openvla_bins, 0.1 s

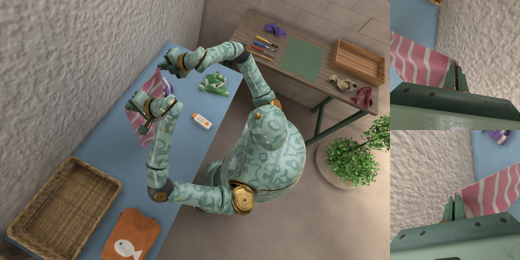R -145 -273 812, -79 -10 61, 44 60 67, 3. L -244 -87 709, -79 -10 61, -44 -60 -67, 4. Base. Camera 1148, 12 -42 -90

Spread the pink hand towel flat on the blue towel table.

119 122 132 130 123 130 0 119 123 131 130 126 130 0 128 128 128
